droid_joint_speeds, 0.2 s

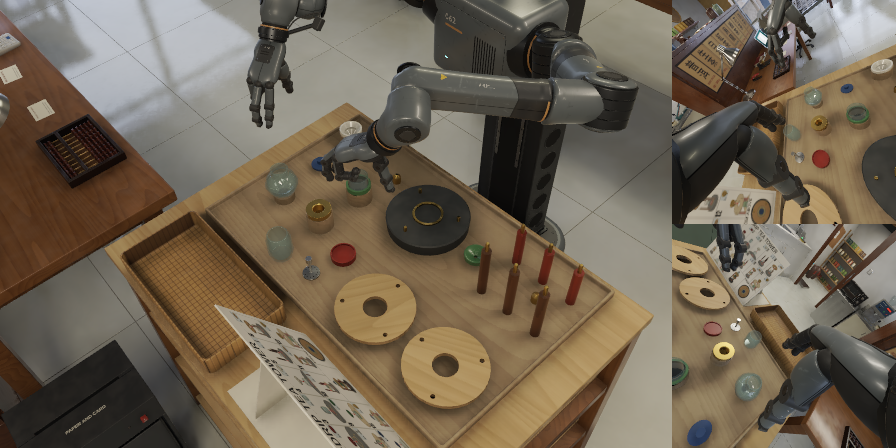R joints 100 73 -77 111 92 -61 35, 601 -102 271, 1 0 -100, 87 49 0, 96, tips 17 -13 122, 29 106 123, 6 107 125, -13 40 67. L joints 99 80 -77 97 125 -65 -24, 599 198 271, 1 0 -100, -49 87 0, 96, tips 17 13 122, 29 -106 123, 6 -107 125, -13 -40 67. Torso joints 543. Base. Camera 1092 943 1173, -33 -57 -75, -81 58 -9

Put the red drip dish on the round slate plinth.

[0.00, 0.00, 0.00, -0.01, 0.00, 0.00, 0.00, 0.00, 0.000, 0.000, 0.000, 0.000, 0.000, 0.000, 0.000, 0.000, 0.000, 0.000, 0.000, 0.000, -0.05, 0.01, -0.01, 0.03, -0.02, 0.05, -0.01, 0.08, 0.000, -0.040, 0.008, -0.005, 0.041, 0.003, 0.000, 0.046, 0.000, 0.000, 0.000, 0.000, 0.000, 0.000, 0.000, 0.00]
